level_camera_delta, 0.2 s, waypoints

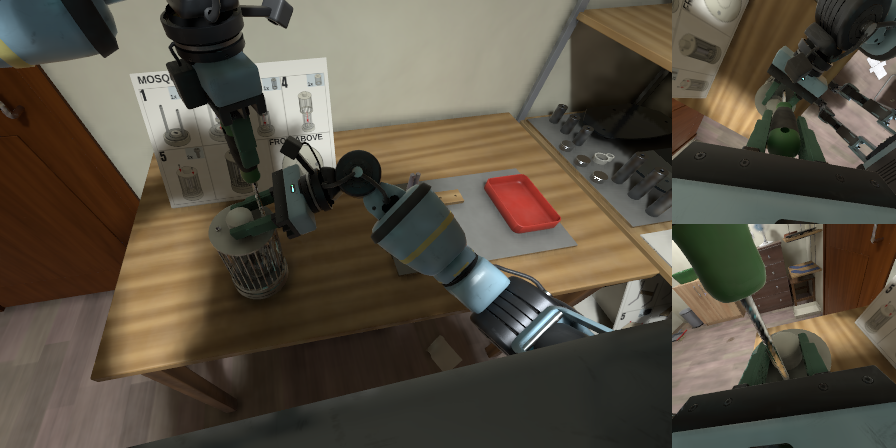R -159 393 314, -93 30 -18, -19 1 98, 40. L -120 250 318, 0 100 2, 55 2 -84, 33. Base. Head -12 52. Camera 1339, 0 79 61, 100 0 0

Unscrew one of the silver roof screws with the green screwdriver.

R500500500500500500461 L502502499499445499468 B500500500
